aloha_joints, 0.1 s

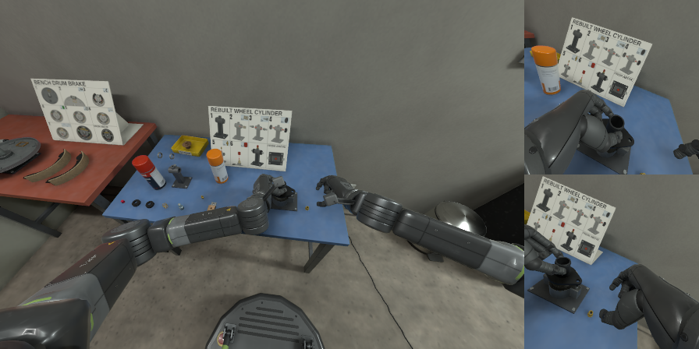R joints 62 55 -75 121 20 -53 84, 509 -137 102, 19 33 -93, 98 2 20, 26, tips 15 18 124, 15 75 126, 6 44 74, -10 40 66, -22 39 59. L joints 51 26 -72 112 -8 -75 134, 536 -1 103, 48 -61 -63, -79 -61 -1, 15, tips 16 -25 124, 15 -65 125, 6 -45 63, -10 -43 56, -22 -42 51. Torso joints 179. Base. Head 7 40. Camera 160 9 611, 63 9 -77, 12 -99 -2
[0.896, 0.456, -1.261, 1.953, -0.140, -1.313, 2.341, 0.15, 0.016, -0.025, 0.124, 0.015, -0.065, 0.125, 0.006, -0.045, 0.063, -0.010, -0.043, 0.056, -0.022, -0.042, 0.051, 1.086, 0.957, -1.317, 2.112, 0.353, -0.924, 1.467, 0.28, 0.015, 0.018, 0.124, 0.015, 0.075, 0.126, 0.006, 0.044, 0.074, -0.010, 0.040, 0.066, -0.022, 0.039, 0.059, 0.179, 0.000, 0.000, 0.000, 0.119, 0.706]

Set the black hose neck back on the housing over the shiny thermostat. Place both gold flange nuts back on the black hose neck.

[0.896, 0.457, -1.261, 1.954, -0.140, -1.313, 2.341, 0.00, 0.018, -0.053, 0.114, 0.020, -0.039, 0.115, 0.006, -0.044, 0.064, -0.011, -0.043, 0.055, -0.022, -0.042, 0.051, 1.163, 0.961, -1.379, 2.060, 0.492, -0.846, 1.252, 0.28, 0.015, 0.018, 0.124, 0.015, 0.075, 0.126, 0.006, 0.044, 0.074, -0.010, 0.040, 0.065, -0.021, 0.039, 0.059, 0.179, 0.000, 0.000, 0.000, 0.116, 0.707]
